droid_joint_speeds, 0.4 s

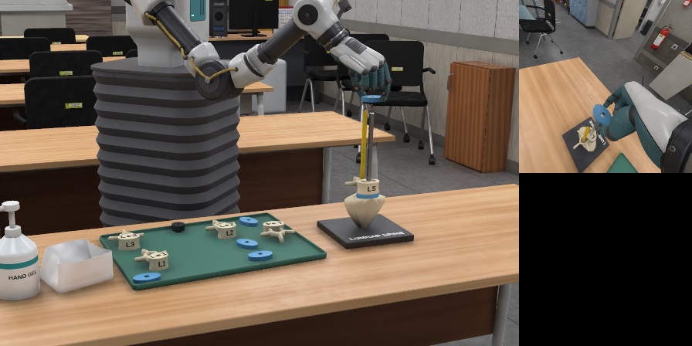R joints 44 8 88 16 -89 22, 639 -234 330, 9 35 -93, 98 -21 2, 21, tips 16 22 124, 15 72 125, 6 44 68, -10 41 60, -21 40 55. Torso joints 387. Base. Camera 1070 -1768 575, -40 88 -26, 91 42 1

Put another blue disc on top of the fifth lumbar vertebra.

[-0.04, -0.02, -0.03, -0.03, 0.05, -0.01, 0.94, 0.000, 0.000, 0.000, 0.000, 0.000, 0.000, 0.000, 0.000, 0.000, 0.000, 0.000, 0.000, 0.000, 0.000, 0.000, 0.000, 0.000, 0.000, 0.000]
